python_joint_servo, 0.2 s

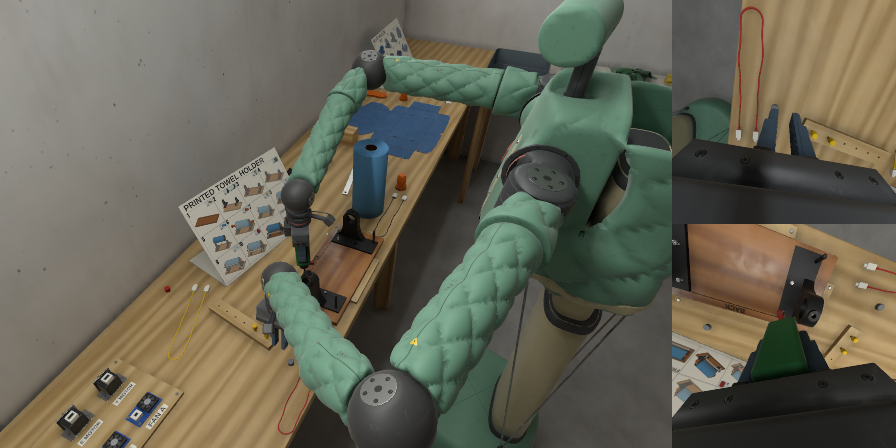R joints 93 0 -108 95 -89 71 64, 625 274 186, 0 0 -100, -50 86 0, 42. L joints 97 82 -123 121 68 -74 -45, 553 532 121, 0 17 -99, 100 0 0, 17. Torso joints 850. Base. Camera 146 1041 1098, 32 -67 -67, -90 -43 -1
right.servo_j([1.621, 0.002, -1.887, 1.652, -1.552, 1.247, 1.111])
right.gripper.move(0.042)
left.servo_j([1.690, 1.423, -2.144, 2.120, 1.195, -1.293, -0.780])
left.gripper.move(0.017)
torso.move(0.850)
base.move(0.000, 0.000, 0.000)

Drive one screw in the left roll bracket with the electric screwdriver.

right.servo_j([1.612, 0.001, -1.894, 1.649, -1.559, 1.240, 1.111])
right.gripper.move(0.032)
left.servo_j([1.691, 1.423, -2.143, 2.120, 1.197, -1.294, -0.781])
